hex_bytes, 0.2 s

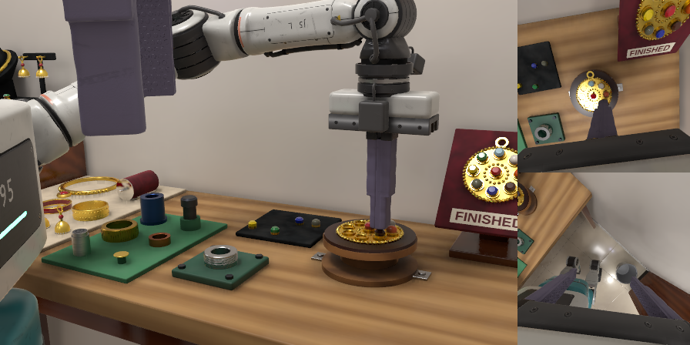R -63 28 301, 0 100 0, 5 0 -100, 128. L 153 249 728, 0 100 0, 86 0 -50, 0. Base. Camera 331, -1 24 97, 100 3 0

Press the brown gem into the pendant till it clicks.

8008008008008008000007FE801813800800800FF0800800800
